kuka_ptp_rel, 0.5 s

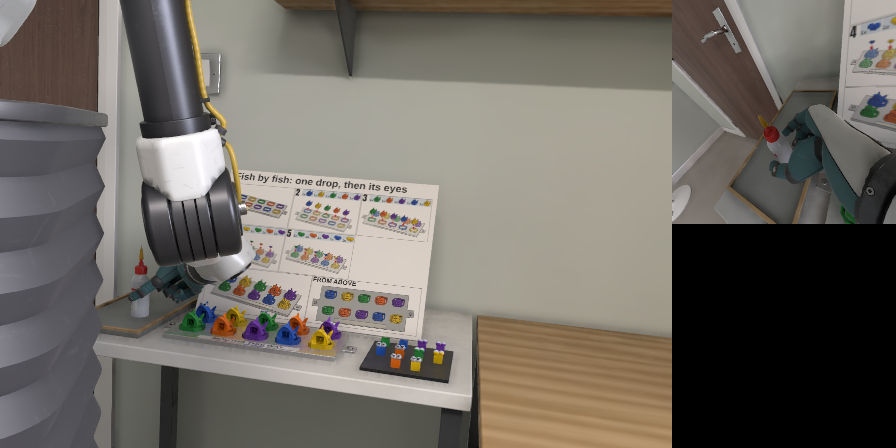R joints 0 12 87 63 -40 7, 479 -165 54, 21 80 -56, 97 -25 0, 29, tips 15 17 124, 15 77 125, 6 44 74, -10 41 64, -21 39 58. Torso joints 461. Base. Camera -623 -263 336, 97 -21 -13, -21 -98 6

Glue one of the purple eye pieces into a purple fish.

PTP_REL {A1 -2.19, A2 4.48, A3 6.73, A4 -2.20, A5 -2.42, A6 7.93}
GRIP(26.4)
SET_thumb({thumb_x 0.0, thumb_y 6.1, thumb_z -0.2})
SET_index({index_x 0.0, index_y -6.4, index_z -0.2})
SET_ring({ring_x 0.0, ring_y 0.0, ring_z 1.5})
